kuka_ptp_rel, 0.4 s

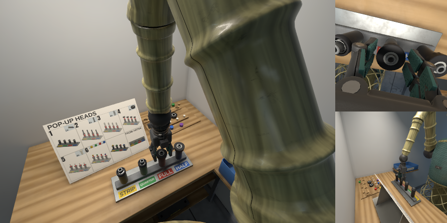R joints 149 -11 3 134 30 -16 160, 521 -163 135, 0 0 -100, -1 -100 0, 62. Torso joints 652. Base. Camera 130 -33 712, 72 -30 -63, -38 -93 0

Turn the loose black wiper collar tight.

PTP_REL {A1 -0.12, A2 4.27, A3 2.12, A4 -0.24, A5 -17.80, A6 1.28, A7 -22.32}
